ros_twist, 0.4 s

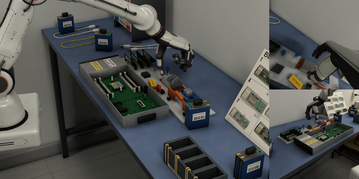R 743 97 964, 2 1 -100, 98 21 2, 73, tips 21 19 177, 33 113 178, 9 114 178, -14 57 94, -31 56 85. Base. Camera 286 -1494 1805, 16 86 -49, 98 -19 -2

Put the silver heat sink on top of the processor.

twist: {linear: {x: -0.001, y: 0.000, z: -0.020}, angular: {x: 0.00, y: 0.00, z: 0.00}}
gripper: {position: 0.074}
thumb: {thumb_x: 0.000, thumb_y: 0.000, thumb_z: 0.000}
index: {index_x: 0.000, index_y: 0.000, index_z: 0.000}
middle: {middle_x: 0.000, middle_y: 0.000, middle_z: 0.000}
ring: {ring_x: 0.000, ring_y: 0.000, ring_z: 0.000}
little: {little_x: 0.000, little_y: 0.000, little_z: 0.000}
cmd_vel: {linear: {x: 0.000, y: 0.000}, angular: {z: 0.000}}
